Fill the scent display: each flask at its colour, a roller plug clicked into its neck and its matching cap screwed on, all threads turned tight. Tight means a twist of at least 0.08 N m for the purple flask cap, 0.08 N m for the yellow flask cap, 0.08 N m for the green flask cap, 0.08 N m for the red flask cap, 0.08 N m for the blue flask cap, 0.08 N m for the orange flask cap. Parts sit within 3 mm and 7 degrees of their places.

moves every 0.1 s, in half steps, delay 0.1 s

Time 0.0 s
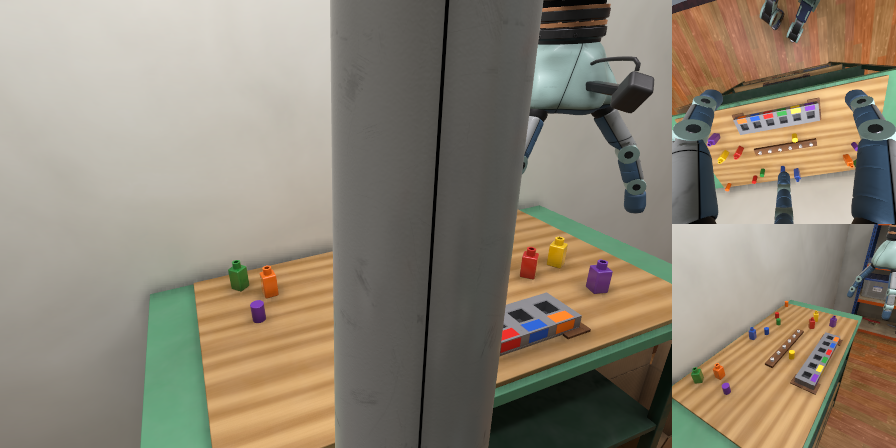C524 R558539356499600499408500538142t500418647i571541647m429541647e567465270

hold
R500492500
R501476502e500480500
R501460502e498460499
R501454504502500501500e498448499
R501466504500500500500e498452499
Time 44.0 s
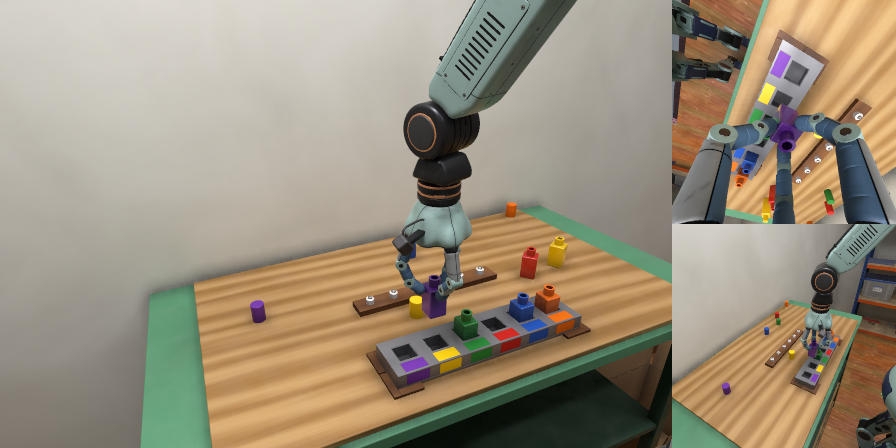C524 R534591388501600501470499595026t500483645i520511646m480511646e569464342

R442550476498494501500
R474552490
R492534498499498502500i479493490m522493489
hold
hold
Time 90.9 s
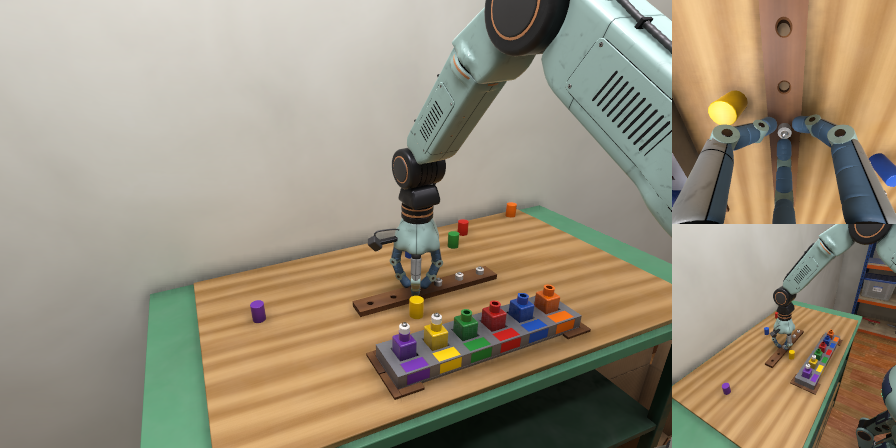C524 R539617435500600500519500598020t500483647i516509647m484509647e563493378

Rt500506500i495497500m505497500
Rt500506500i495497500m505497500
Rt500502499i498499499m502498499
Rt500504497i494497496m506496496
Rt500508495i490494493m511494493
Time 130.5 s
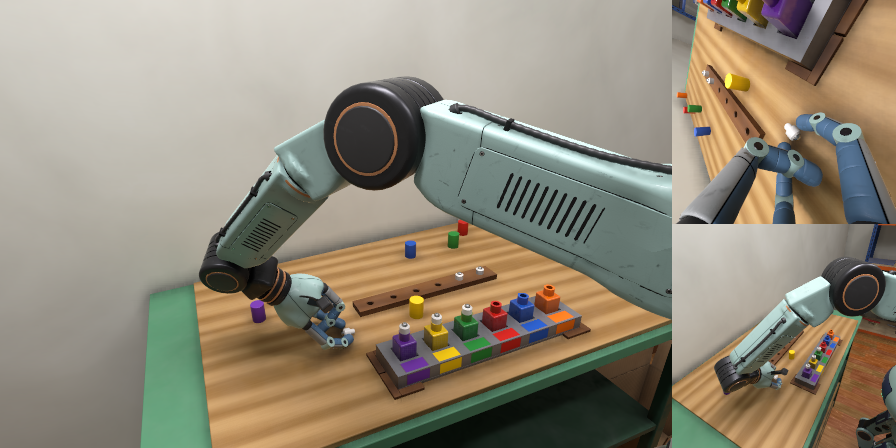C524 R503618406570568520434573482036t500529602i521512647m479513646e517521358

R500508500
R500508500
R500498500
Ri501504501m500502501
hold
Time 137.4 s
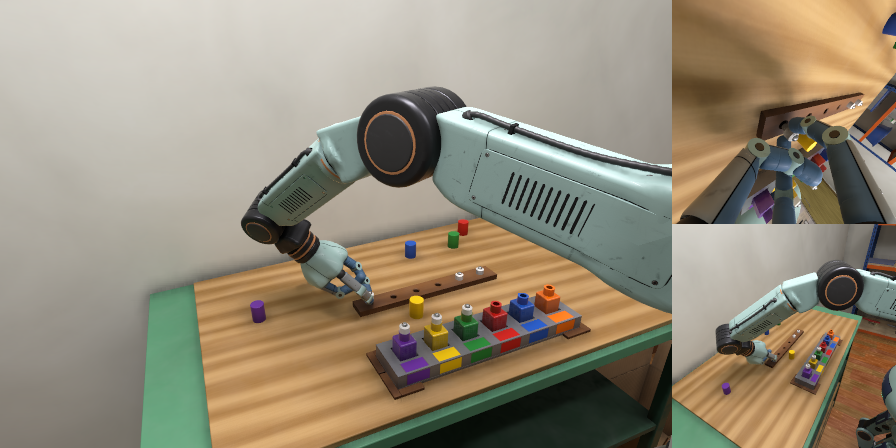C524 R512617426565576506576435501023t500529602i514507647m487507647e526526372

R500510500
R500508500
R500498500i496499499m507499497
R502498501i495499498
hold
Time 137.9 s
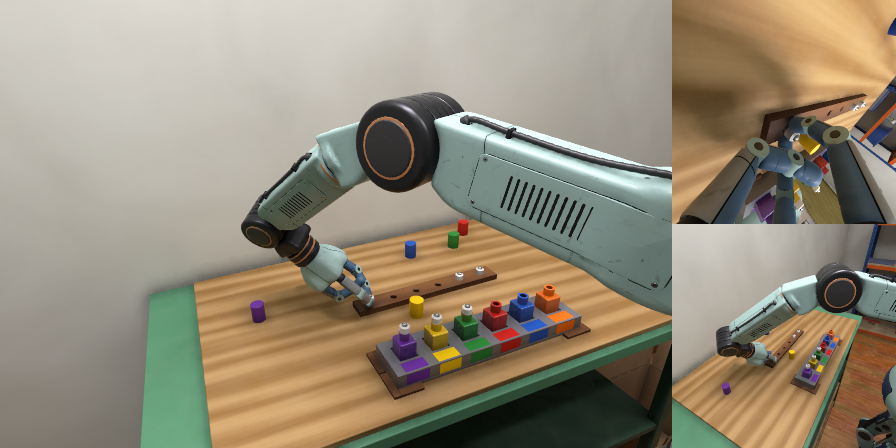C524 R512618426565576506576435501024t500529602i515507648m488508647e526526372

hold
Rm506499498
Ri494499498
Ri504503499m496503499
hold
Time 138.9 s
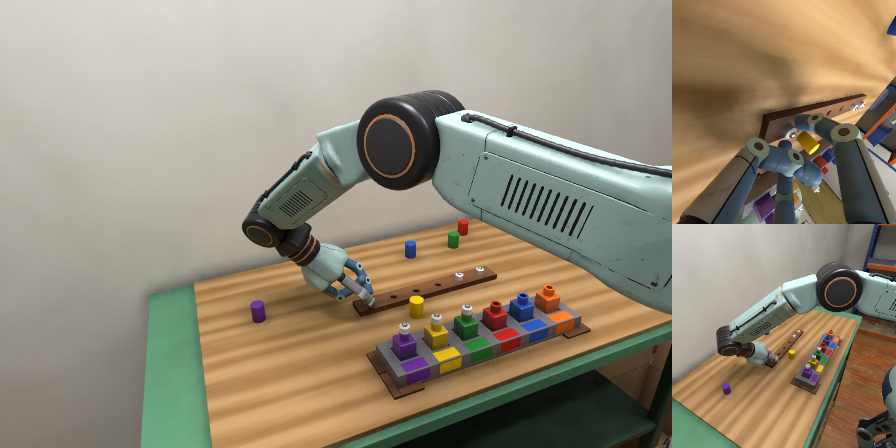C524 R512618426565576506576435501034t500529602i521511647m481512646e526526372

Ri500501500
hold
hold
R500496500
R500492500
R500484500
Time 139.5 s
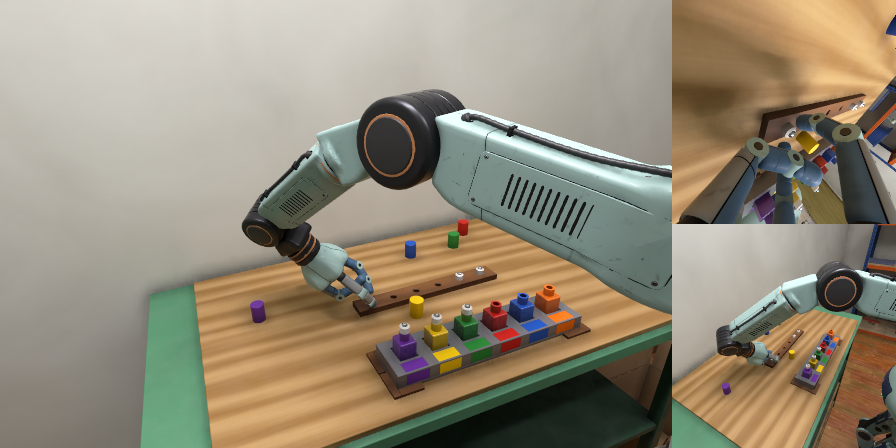C524 R512617426565576506576435501036t500529602i521512647m479512647e526525371

R500478500
R500474500
R500476500
R500486500
hold
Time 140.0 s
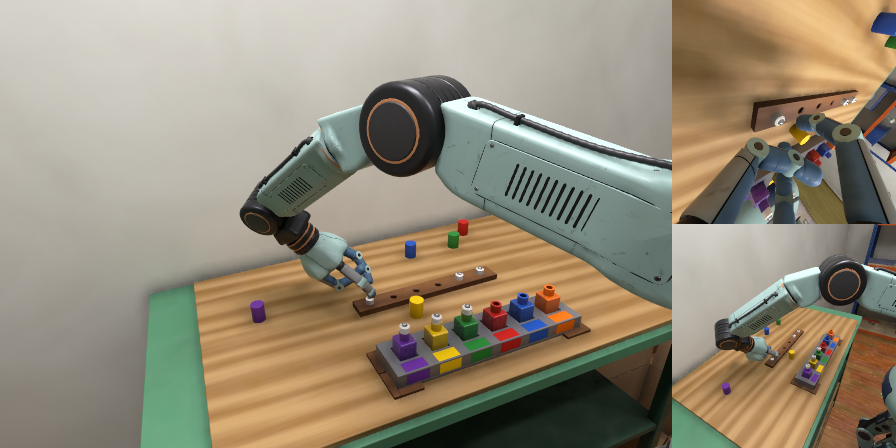C524 R512612426565576506576435501036t500529602i521512647m479512647e527521371

hold
R502498501487486509500t500488519i498499500m502499500
R504494499473468519500t500453542
R506492500462446528500t500457538
R509494499455430537500t500463524m501499500
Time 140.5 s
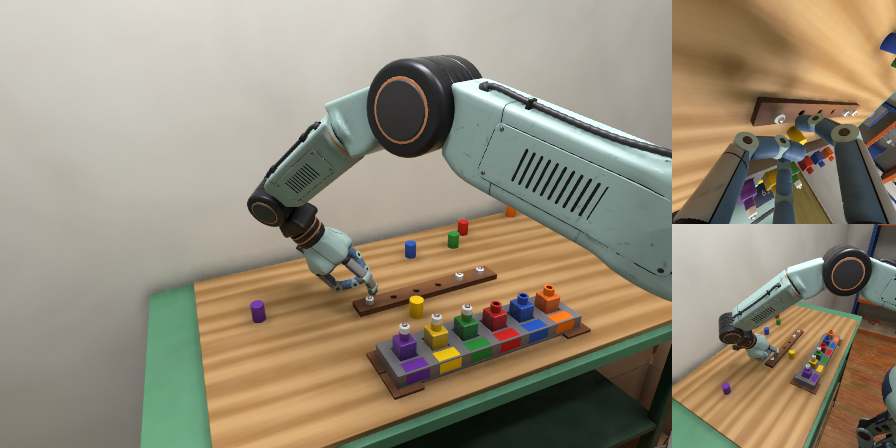C524 R513611426553584506580448530018t500495639i520511647m481512647e531512371

R513494500456422541500t500484507
R513496500462418541500
R513498498468414543500t500497501
R513498498476416543500
R511498499485430535500
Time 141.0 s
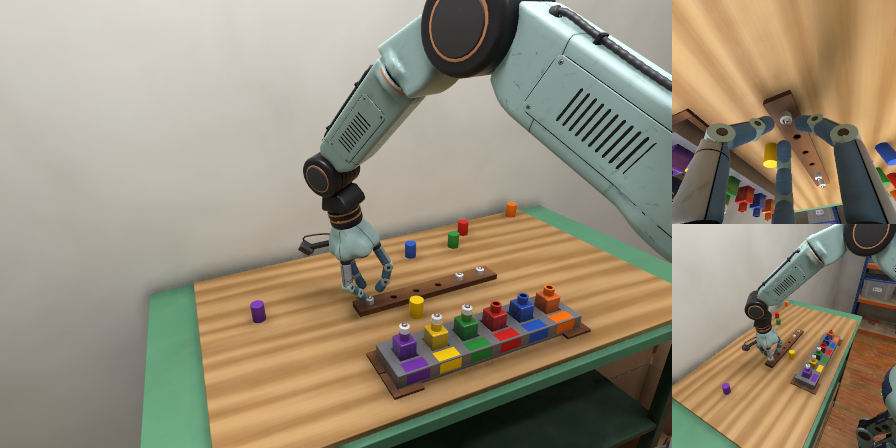C524 R515611425513599502542493591028t500478647i519511647m481511647e547494370

R508498500492448527500
R504500501498472514500
hold
R498502499500498500500
hold
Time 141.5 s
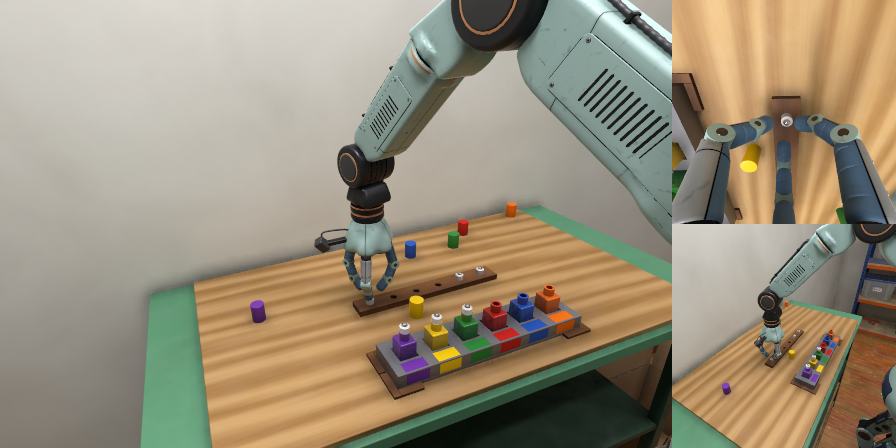C524 R515611425500600501519499598028t500478647i519511647m481511647e552491371

R500502500
R501512502498500501500
R501524504
R501526504
R499522502
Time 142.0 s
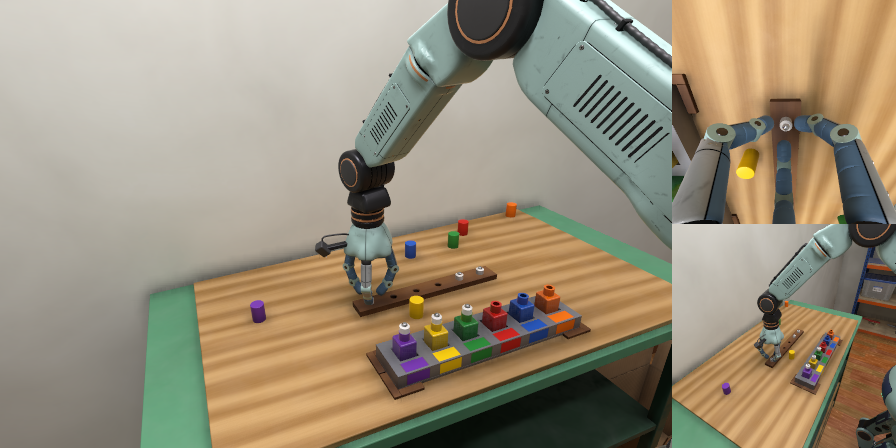C524 R515615426500600499519501598028t500478647i519511647m481511647e551494373

R500514500
R500508500
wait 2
R500500500
hold
Rt500505500i495497500m504498500
hold
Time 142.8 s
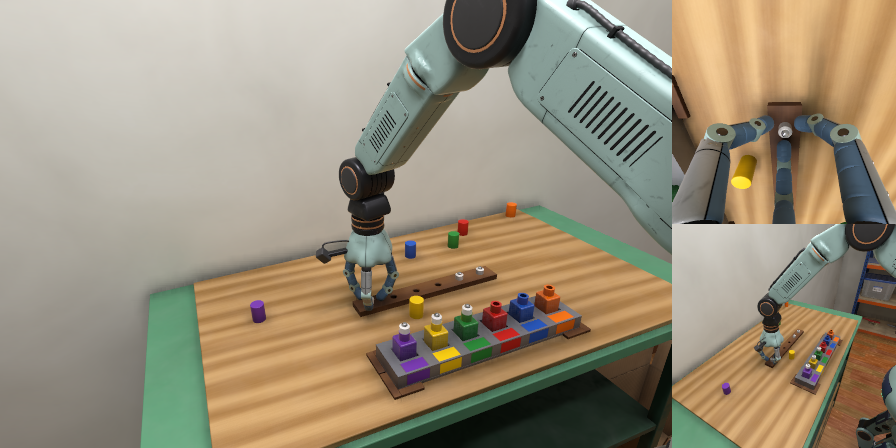C524 R515617426500600499519501598028t500478647i519511647m481511647e550495374

Rt500505500i495497500m504498500
Rt500505500i495497500m504497500
Rt500505500i495497500m504497500
Rt500505500i495497500m504497500
Rt500501499i498498499m502499499
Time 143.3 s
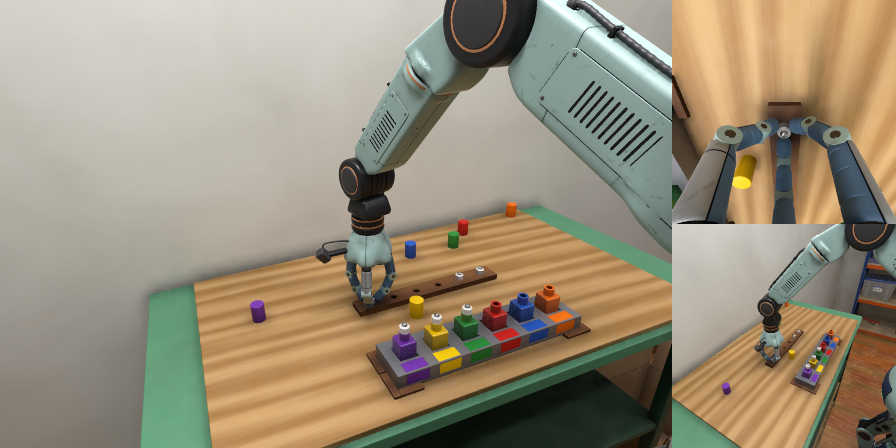C524 R515617426500600500519501598014t500486647i513508648m486508647e550495373

Rt500504497i494496496m506497496
Rt500507496i490494493m510495494
Rt500508496i489494494
Ri490495495
hold
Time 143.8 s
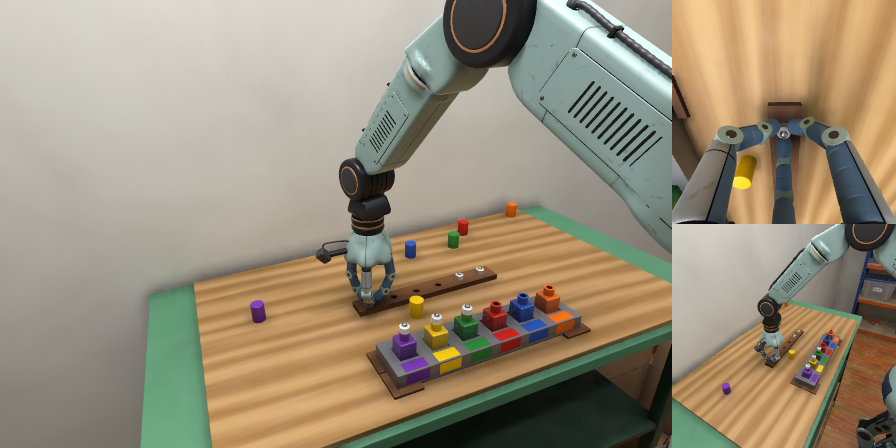C524 R515617426500600499519501598012t500486646i512507646m487507646e550495374

hold
R500474500t500511495i485491491m514492492
R502446499t500515492i481489487m519489488
R515416492i480489487
R530404484
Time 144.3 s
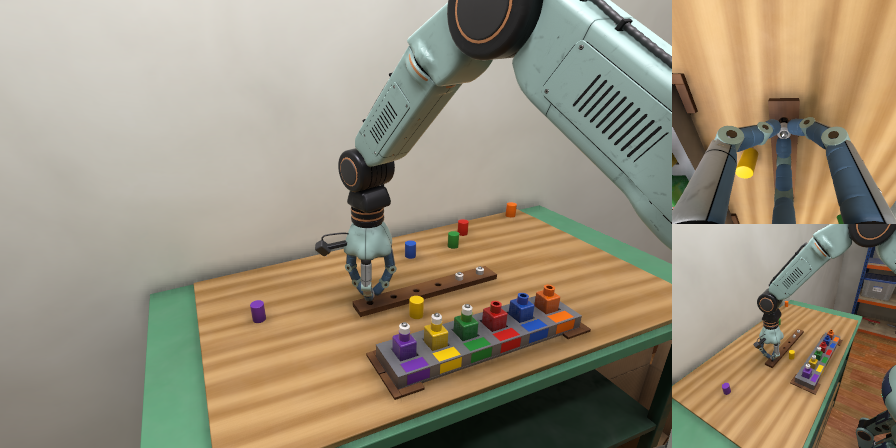C524 R516609426500600500519500598011t500487646i511507646m488507646e553489370

R557414471
R579438459
R594466453
R601486449499500498500
R604498446
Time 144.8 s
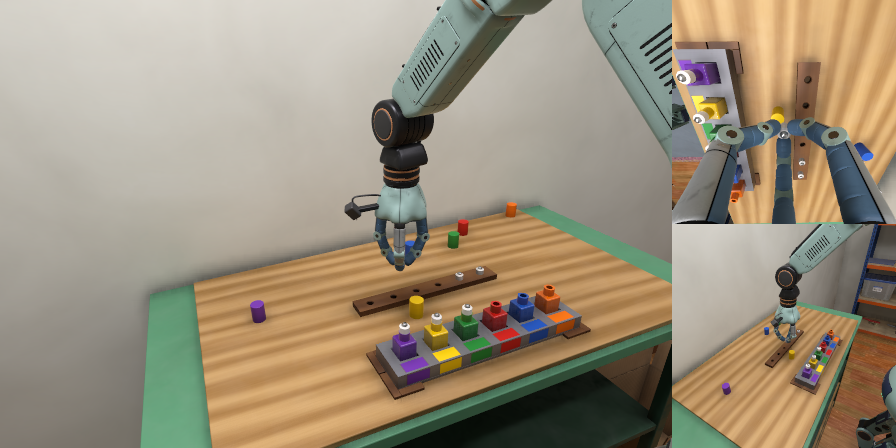C524 R535592416499600500519500598011t500487646i511507646m488507646e567472357

R606500447
R604502446
R599506451
R574514462
R547520475
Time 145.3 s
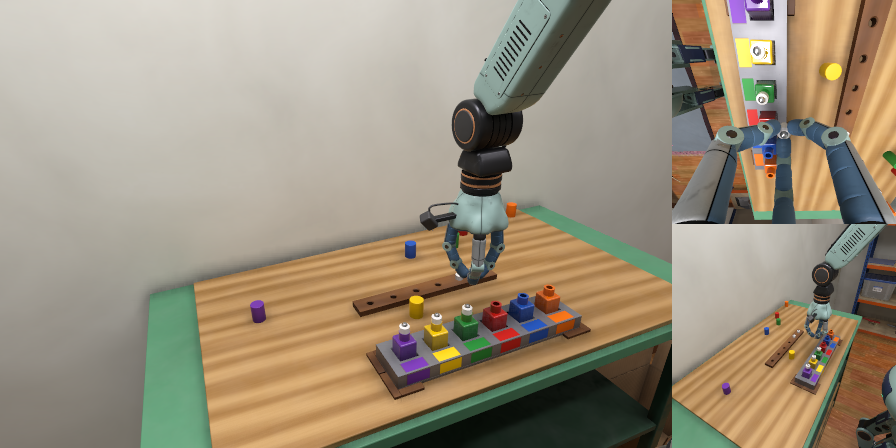C524 R562593402499600500519500598011t500487646i511507646m488507646e579464348

R522516488
hold
hold
hold
R502502501
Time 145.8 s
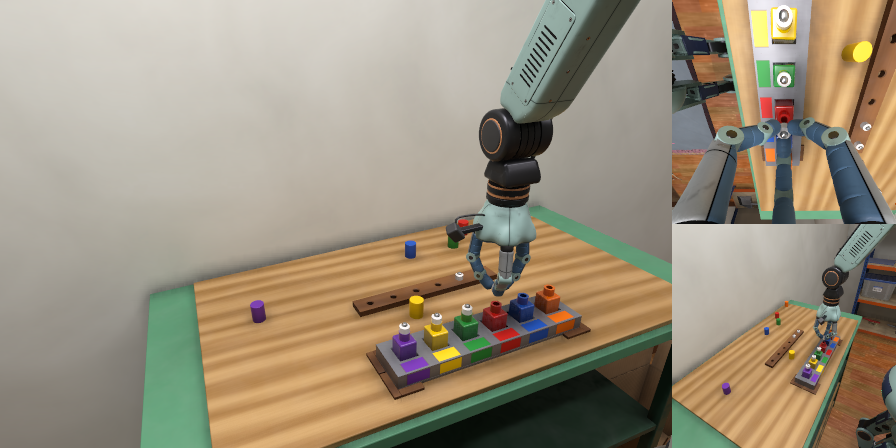C524 R566596399500600500519500598011t500487646i511507646m488507646e580464348

R506506502502500499500
R506508502
R502508501
R500510500
R500512500
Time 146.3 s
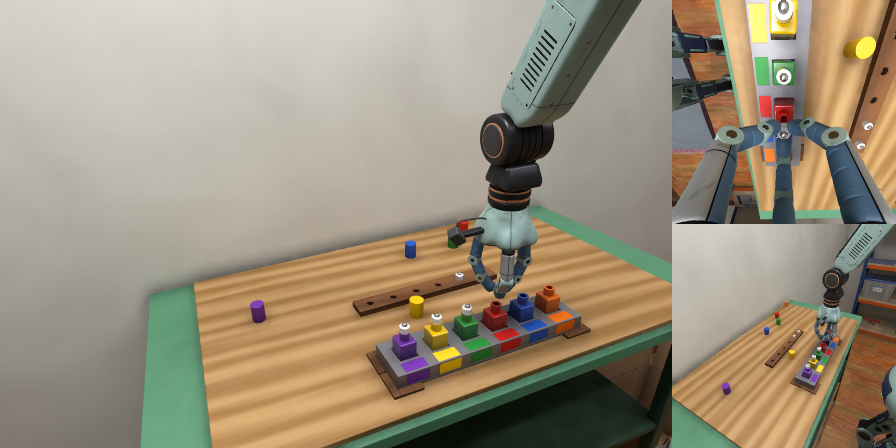C524 R567598399501600501519499598011t500487646i511507646m488507646e580465350

R500510500
R500506500i481488488m519489488
R500504500
R500504500
R500506500
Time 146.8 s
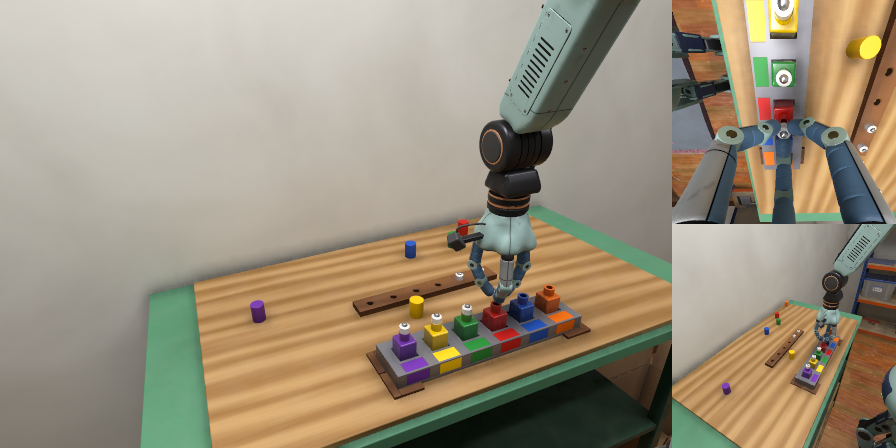C524 R567600400501600501519499598011t500487646i511506646m488507646e579466351

R501508498
R500508500
R500506500
R500508500
R500500500
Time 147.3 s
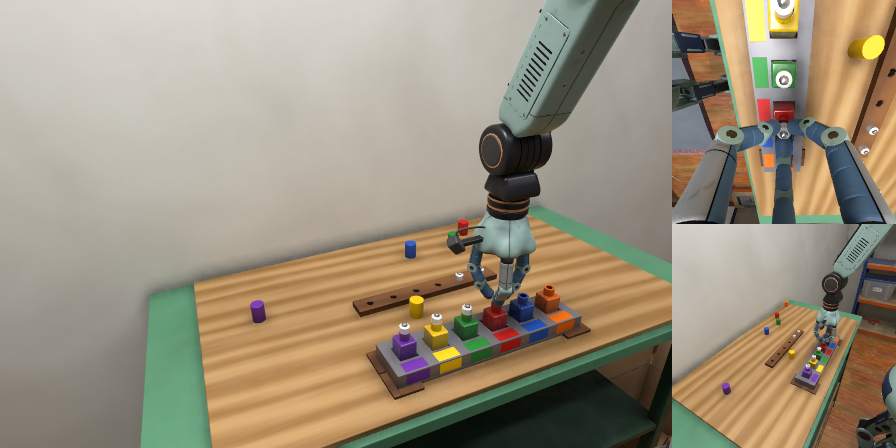C524 R567601399501600501519499598011t500487646i511506646m488507646e579466352

hold
hold
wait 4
R502498501499500502500
R502496501
R502496501
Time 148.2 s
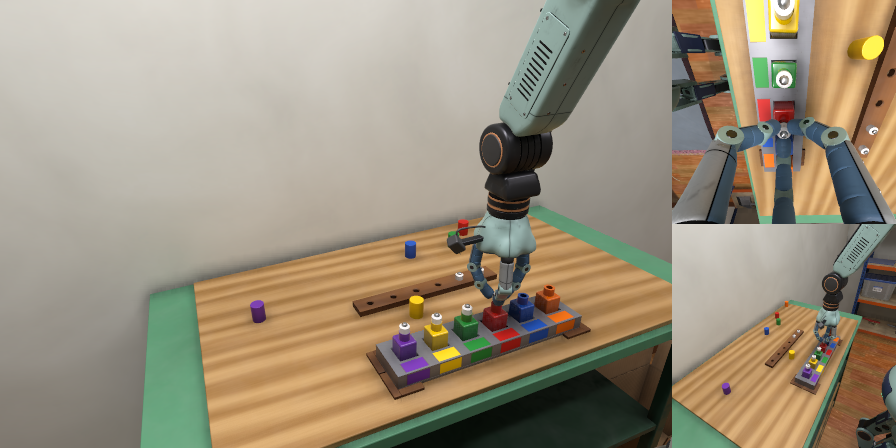C524 R567600399500600500519500598011t500487646i511506646m488507646e579466351

R502498501
R502500501
R502504501
R500506500
R500506500
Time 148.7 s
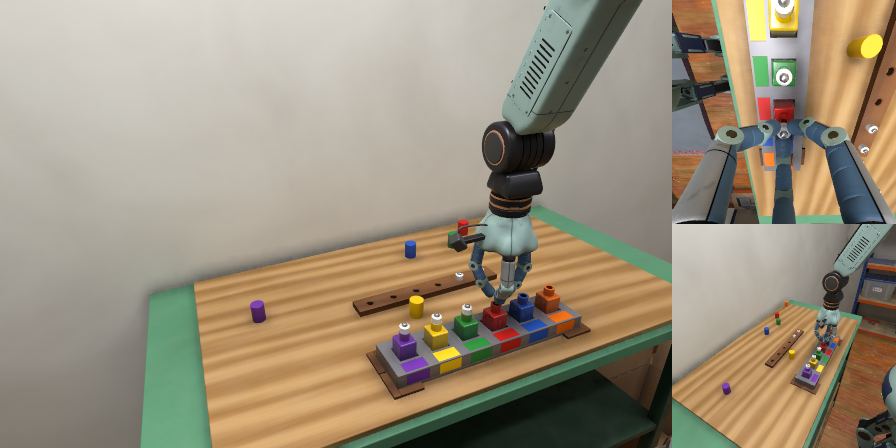C524 R568600400500600500519500598011t500487646i511506646m488507646e580466352

R500508500
R500500500
hold
hold
hold
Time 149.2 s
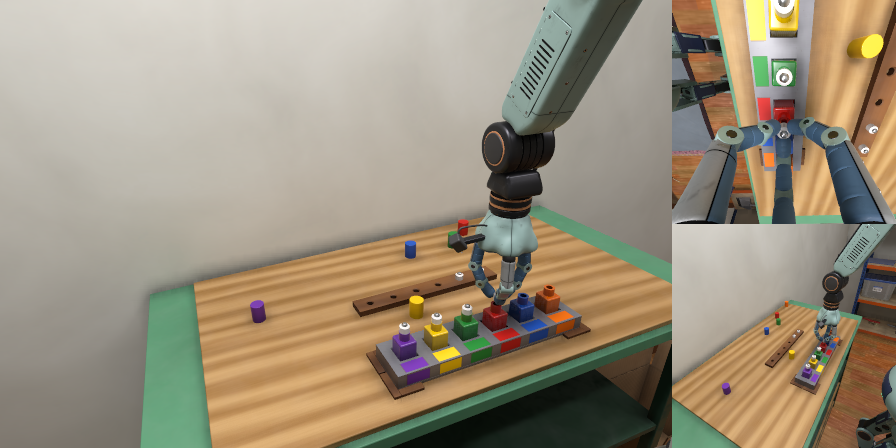C524 R568600400500600500519500598011t500487646i511506646m488507646e580466352

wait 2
R500500500
R500498500498500499500
R500496500
R498496499
R496498499
R498502499
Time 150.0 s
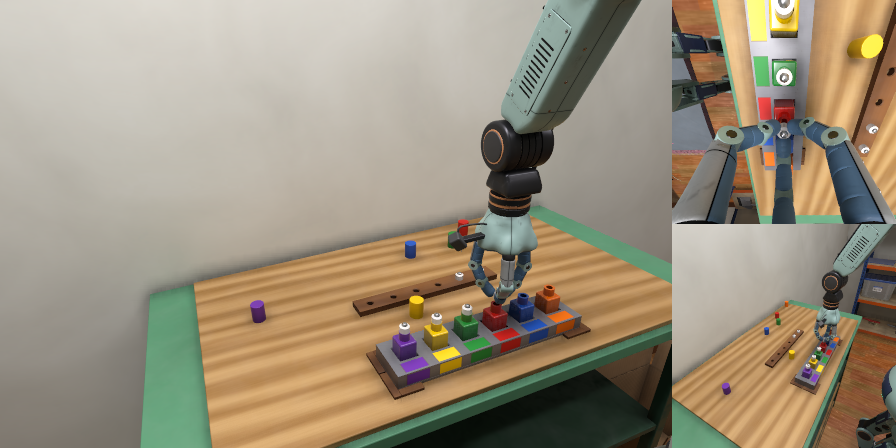C524 R568600399500600500519500598011t500487646i511506646m488507646e579466351

R500506500
R500506500
R500506500
R500506500
R500508500
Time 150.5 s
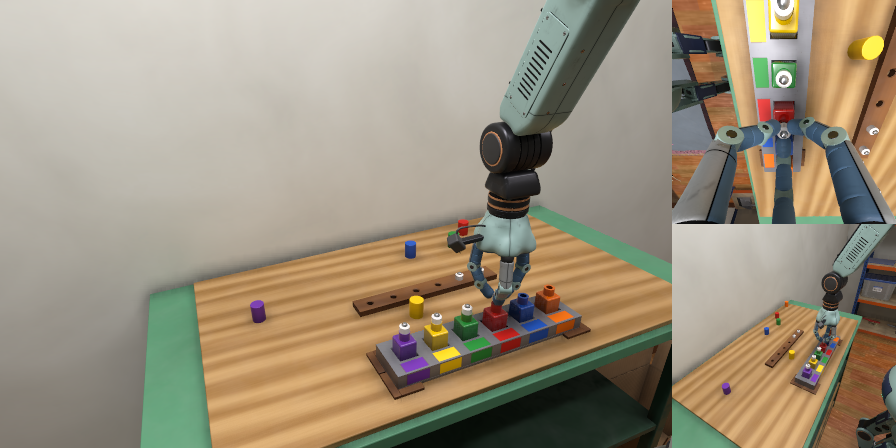C524 R567601400500600500519500598011t500487646i511506646m488507646e579466352

R500508500
R500498500
hold
hold
hold
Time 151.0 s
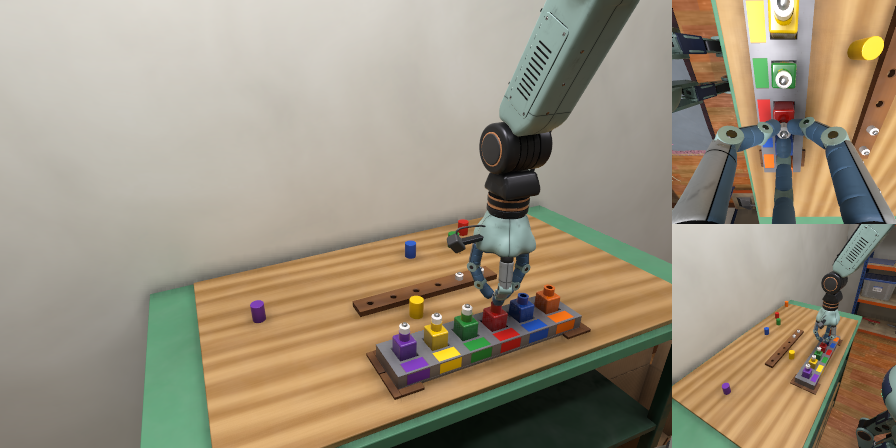C524 R567601400500600500519500598011t500487646i511506646m488507646e579466352

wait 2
R500502500
R500504500t500515492i480489487m518490489
R500508500
R500510500
R502512501
R502516501
R500516500
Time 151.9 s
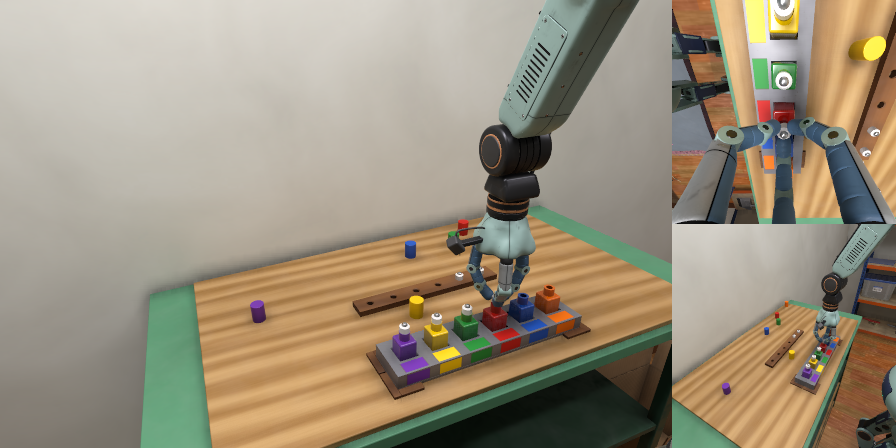C524 R567602399500600500519500598010t500487646i511506646m488507646e579467353

R500518500
R502522501
R502518501
R502522501
R499500502
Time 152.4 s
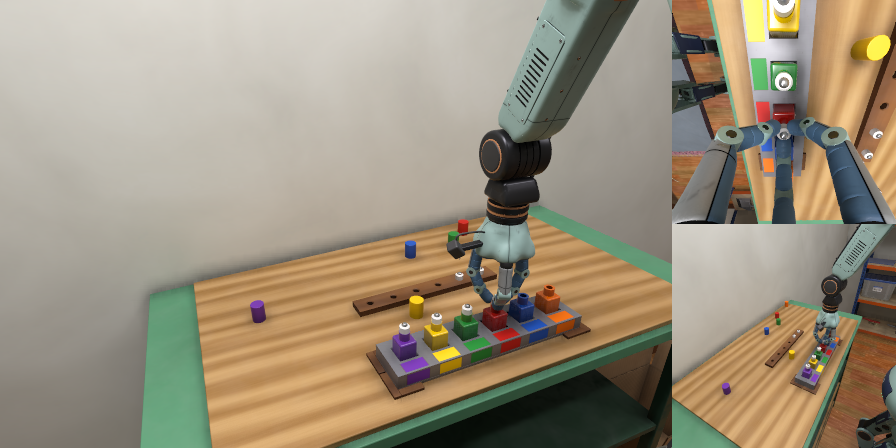C524 R567603399500600500519500598010t500487645i511506646m488507645e579468354

hold
Rm519489488
hold
hold
hold
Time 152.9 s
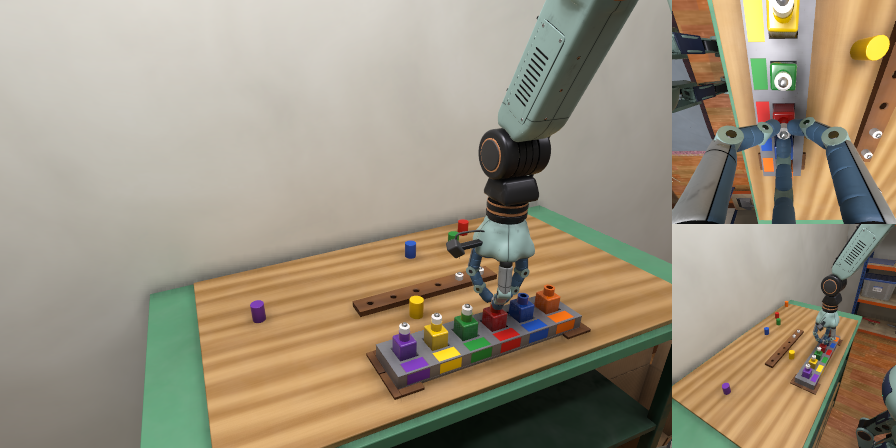C524 R567603400500600500519500598011t500487646i511506646m488506646e579467354

R502502499t500514493i482490489m517491490
R502500499t500506497i492495496m508496496
R500498500t500499500i501500500m499500500
R500496500t500497500i502501500m498501500
R500492500t500496500i503502500m496502500
R499484502t500494500i506504500m495503500
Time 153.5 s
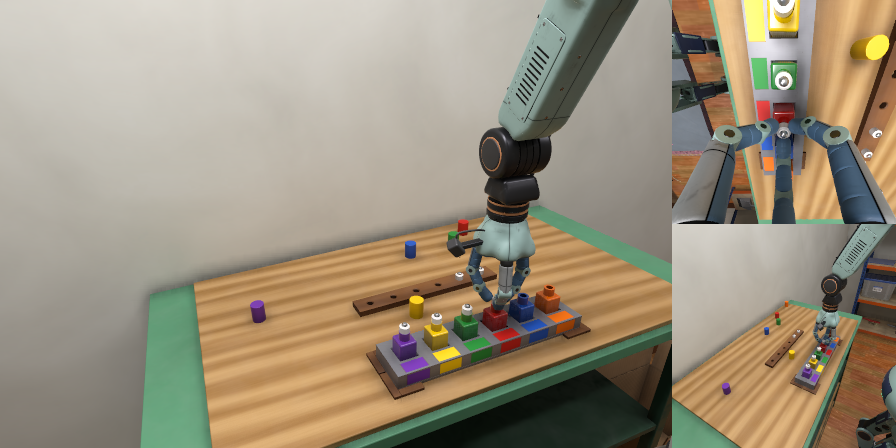C524 R567602400500600499519501598016t500484646i514508646m486508646e579467353

R499472510i506504500
R499464523i504503500
R498468556t500498500i502501500
R497478587
R496492601
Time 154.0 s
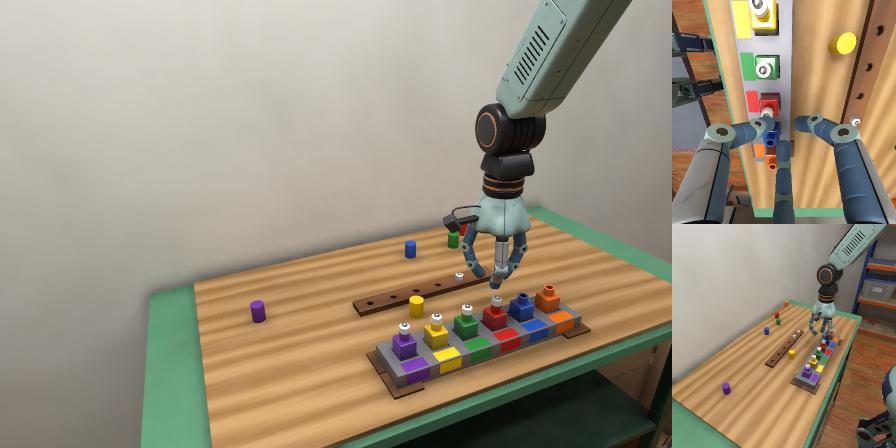C524 R567594411500600499519501598027t500478646i519511646m481510646e580467354

R496500603
R494510601
R496522595502498501500
R496548580
R497570564
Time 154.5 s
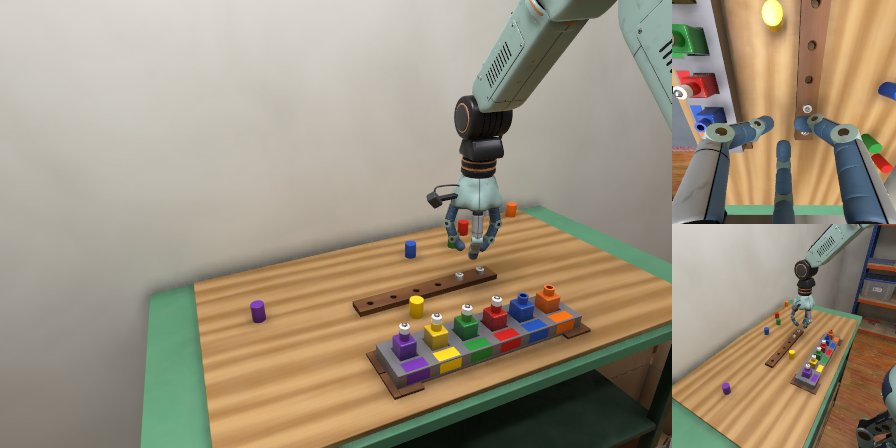C524 R566599437500600499518501598028t500478646i519511646m481510646e578481372

R497570537
R498556514
R499532502
hold
hold
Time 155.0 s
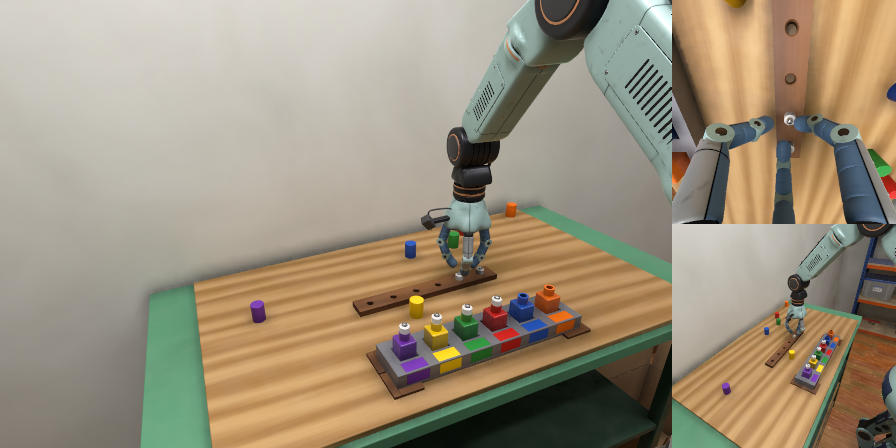C524 R565611442500600500518501598028t500478646i519511646m481510646e577490380

hold
R496504505
R493508510502500499500
R493514508
R497518503
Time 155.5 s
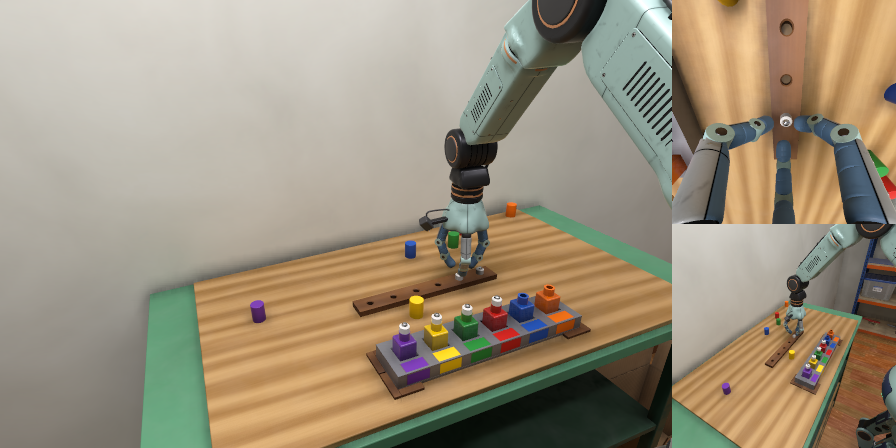C524 R564613444500600501518499598028t500478646i519511646m481510646e576491381

R500520500
R500520500
R500514500
R500508500
R500504500
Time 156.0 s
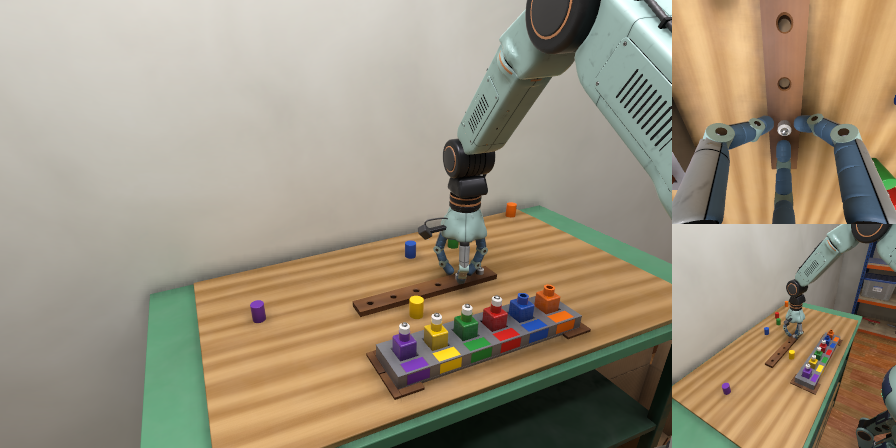C524 R564617444500600501518499598028t500478646i519511646m481510646e576493382

hold
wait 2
Rt500504500i496498500m504498500
hold
Rt500504500i496498500
Rt500504500i496498500m504498500
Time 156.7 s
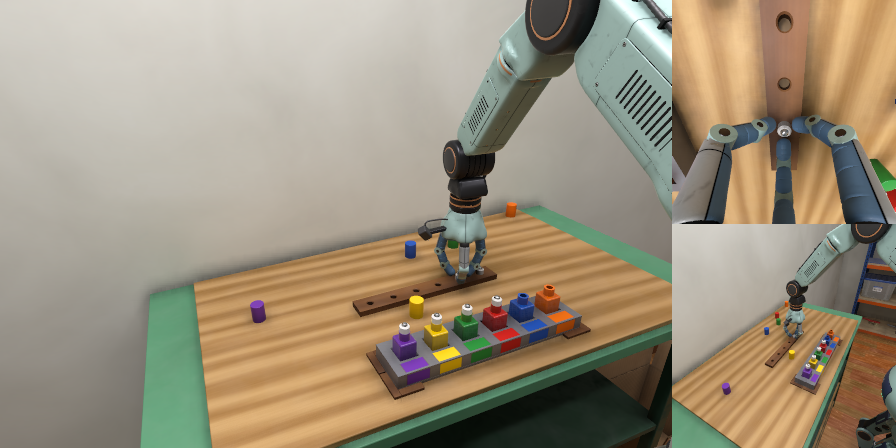C524 R564617444500600501518499598020t500482646i516509646m485509646e576494383

Rt500504500i496498500m504498500
Rt500504500i496498500
Rt500504500i496497500m504498500
Rt500501499i498498499m502499499
Rt500504497i494496496m506497496
Rt500507496i490494494m510495494
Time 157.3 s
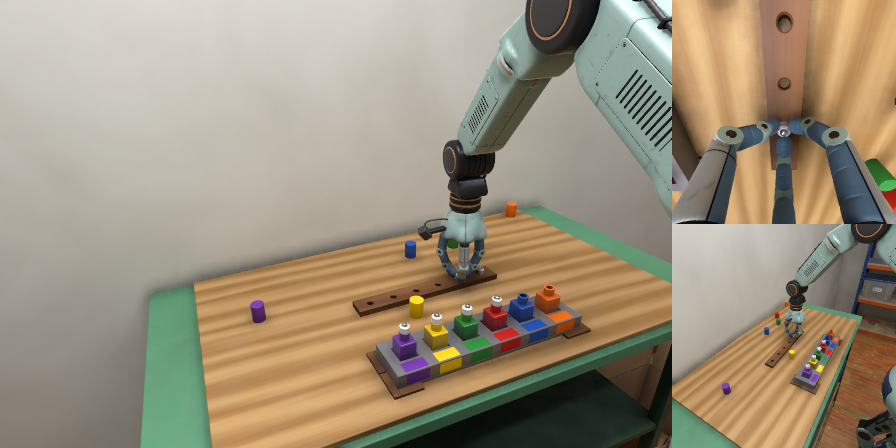C524 R564617444500600501518499598014t500485647i513507647m487507647e576493382

Rm509495495
Ri491495495
hold
hold
R500476500t500510495i486492492m513492493
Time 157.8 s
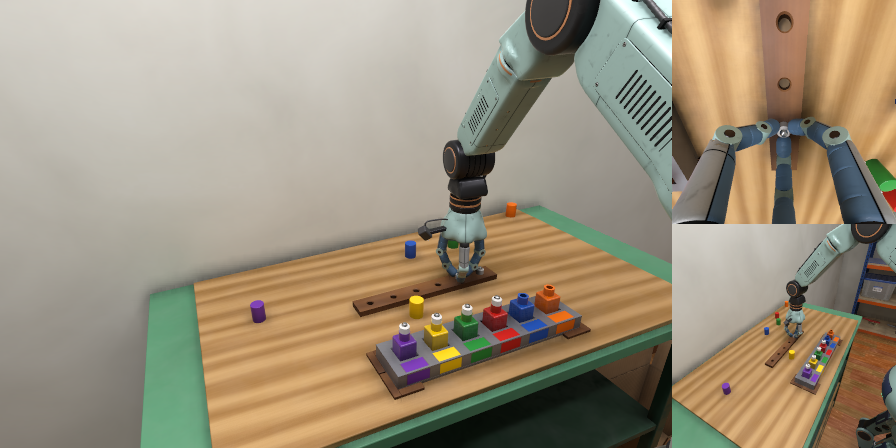C524 R564617444500600501518499598012t500486646i512507646m488507646e576494383

R501448496t500514493i482490488m518490489
R507418485i481489488
R513404471t500514493
R525414447498500499500
R533438424
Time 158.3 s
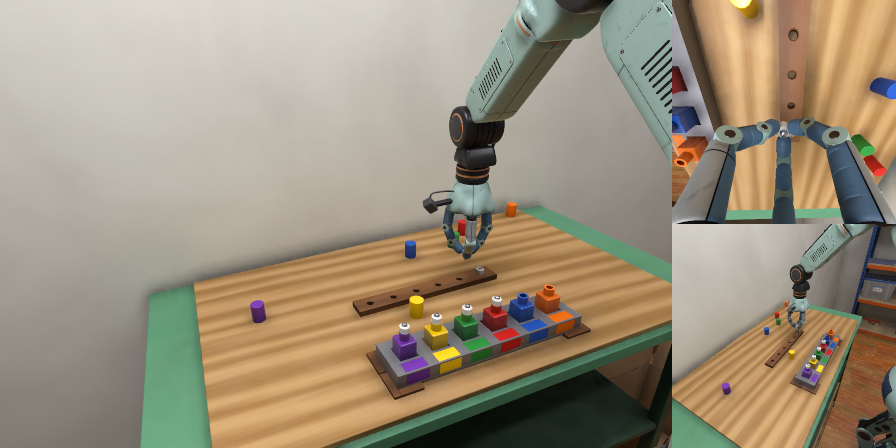C524 R567597437500600501518499598011t500486646i511507646m489506646e579479370

R540466410
R543488400
R545500394
R543504400
R533514424
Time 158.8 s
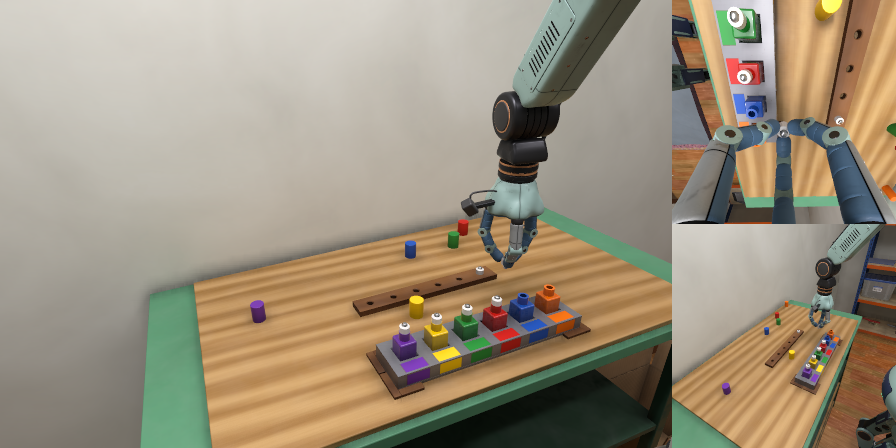C524 R578593411500600501518499598011t500486646i511507646m489506646e584466352

R521522452
R509516478
hold
R500500500498500499500
hold
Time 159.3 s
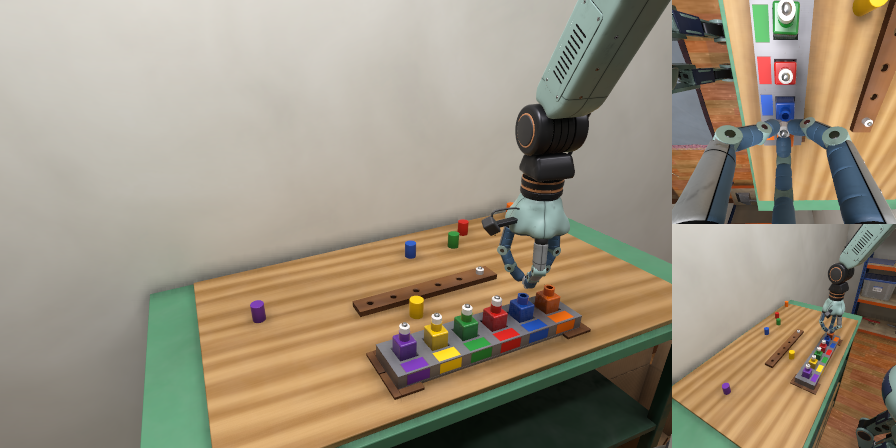C524 R581596404500600500518500598011t500486646i511507646m489506646e585465351

hold
hold
R499504502499500502500
R498508501
R498510501
R499510502
